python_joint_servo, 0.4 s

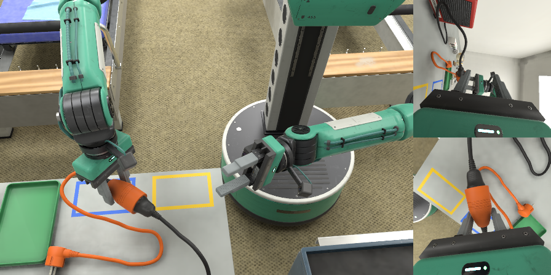R joints 90 72 -96 85 94 -73 -44, 613 -548 114, 16 9 -98, 82 -56 8, 41. L joints 51 -5 -75 74 114 18 22, 625 -326 169, 55 -81 19, -10 16 98, 54. Torso joints 603. Camera 1024 -370 802, -62 1 -78, 1 100 0
right.servo_j([1.567, 1.261, -1.672, 1.479, 1.635, -1.281, -0.771])
right.gripper.move(0.041)
left.servo_j([0.891, -0.093, -1.312, 1.293, 1.982, 0.312, 0.382])
left.gripper.move(0.054)
torso.move(0.603)

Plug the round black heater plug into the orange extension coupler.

right.servo_j([1.469, 1.319, -1.669, 1.413, 1.678, -1.188, -1.136])
right.gripper.move(0.031)
left.servo_j([0.913, -0.055, -1.325, 1.344, 2.055, 0.328, 0.339])
